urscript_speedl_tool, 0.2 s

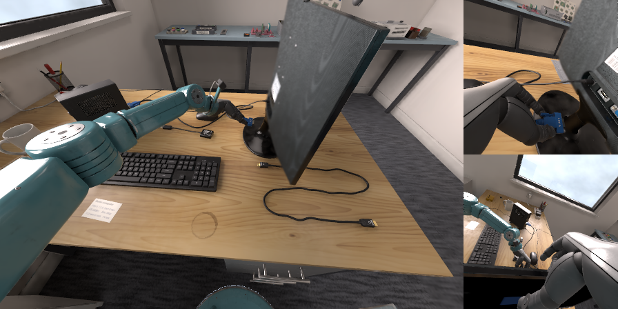R 189 22 415, -15 97 -21, -83 -1 55, 50, tips 15 3 124, 16 91 125, 6 44 75. L 45 359 489, 80 58 -16, 0 -27 -96, 9, tips 15 -28 125, 16 -59 126, 7 -45 62. Base. Camera 441, 0 76 66, 100 0 0

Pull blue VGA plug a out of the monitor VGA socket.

speedl(in_tool([0.006, 0.000, -0.009, 0.00, 0.00, 0.00]), a=5) # right
rq_move(123) # right
set_thumb([0.000, 0.000, 0.000]) # right
set_index([0.000, 0.000, 0.000]) # right
set_middle([0.000, 0.000, 0.000]) # right
speedl(in_tool([-0.088, -0.060, 0.045, 0.23, -0.28, 0.15]), a=5) # left
rq_move(255) # left
set_thumb([0.000, 0.000, 0.000]) # left
set_index([0.000, 0.000, 0.000]) # left
set_middle([0.000, 0.000, 0.000]) # left
set_base([0.000, 0.000, 0.00])
